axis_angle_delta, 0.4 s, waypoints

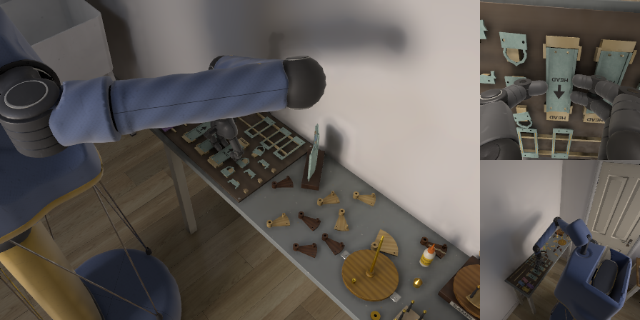R 596 -90 819, 1 -1 -100, -11 99 -2, 37, tips 0 -31 159, 15 28 160, -15 28 160. Base. Camera 58 -1063 2033, 34 56 -75, 82 -57 -5

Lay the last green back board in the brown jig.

position: 0.0 0.0 -0.1; rotation: 0.55 -0.83 -0.02 0.1; gripper: 4.3; thumb: 0.0 -0.3 0.0; index: 0.0 0.3 0.0; middle: 0.0 0.4 0.0
base: 0.0 0.0 0.0
